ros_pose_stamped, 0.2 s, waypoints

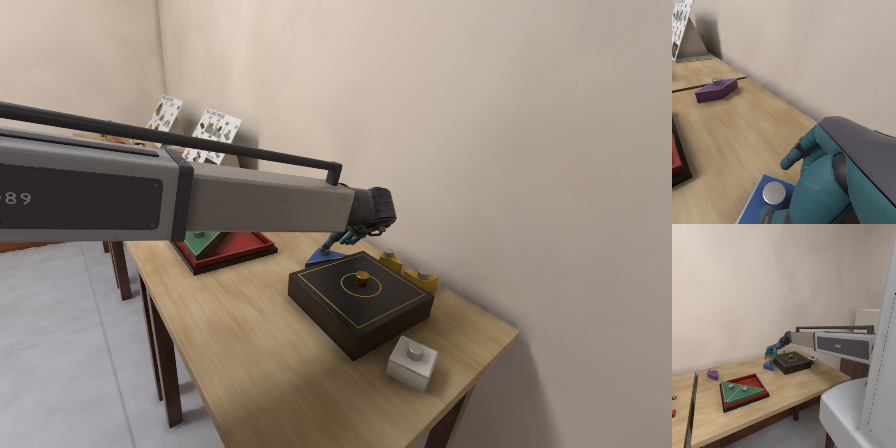R 749 253 73, -39 40 -83, 71 70 1, 24, tips 15 18 122, 15 77 123, 6 36 87, -8 31 78, -18 32 70. Base. Camera 376 -388 448, 48 78 -40, 87 -48 11
pose: {position: {x: 0.7493, y: 0.2533, z: 0.0729}, orientation: {x: -0.369, y: -0.883, z: -0.115, w: 0.267}}
gripper: {position: 0.0236}
thumb: {thumb_x: 0.0148, thumb_y: 0.0178, thumb_z: 0.1221}
index: {index_x: 0.0153, index_y: 0.0767, index_z: 0.1228}
middle: {middle_x: 0.0062, middle_y: 0.0362, middle_z: 0.0866}
ring: {ring_x: -0.0083, ring_y: 0.0315, ring_z: 0.0781}
little: {little_x: -0.0183, little_y: 0.0323, little_z: 0.0704}
base: {forward: 0.0000, left: 0.0000, turn_left: 0.000}

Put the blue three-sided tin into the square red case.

pose: {position: {x: 0.7464, y: 0.2559, z: 0.0596}, orientation: {x: -0.369, y: -0.883, z: -0.115, w: 0.267}}
gripper: {position: 0.0221}
thumb: {thumb_x: 0.0148, thumb_y: 0.0198, thumb_z: 0.1221}
index: {index_x: 0.0152, index_y: 0.0766, index_z: 0.1228}
middle: {middle_x: 0.0062, middle_y: 0.0366, middle_z: 0.0861}
ring: {ring_x: -0.0083, ring_y: 0.0305, ring_z: 0.0773}
little: {little_x: -0.0181, little_y: 0.0325, little_z: 0.0709}
base: {forward: 0.0002, left: 0.0000, turn_left: 0.000}
